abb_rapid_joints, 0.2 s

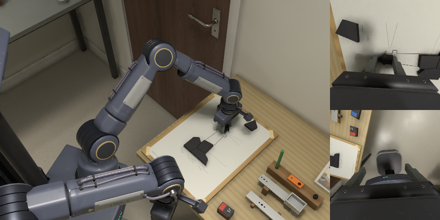R joints -58 31 -18 87 -6 77 43, 374 47 274, 0 0 -100, 0 -100 0, 110. L joints 57 40 20 81 -35 53 -48, 407 558 16, 0 0 -100, -43 -90 0, 40. Torso joints 509. Base. Camera 542 -274 1194, -27 55 -79, 93 38 -5
T_ROB_R: MoveAbsJ [-58.3,30.9,-18.5,87.3,-5.7,76.5,43.1], vmax, fine, tool0;
T_ROB_R: g_MoveTo 110.0;
T_ROB_L: MoveAbsJ [56.7,39.5,19.8,80.7,-35.3,52.5,-48.3], vmax, fine, tool0;
T_ROB_L: g_MoveTo 39.9;
Set_torso [508.8];
Set_base [0.0,0.0,0.0];

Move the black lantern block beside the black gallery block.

T_ROB_R: MoveAbsJ [-58.3,30.9,-18.5,87.3,-5.7,76.6,43.1], vmax, fine, tool0;
T_ROB_L: MoveAbsJ [57.0,39.7,20.0,80.7,-35.0,52.1,-49.2], vmax, fine, tool0;
T_ROB_L: g_MoveTo 54.9;
Set_base [-0.1,-0.1,0.0];
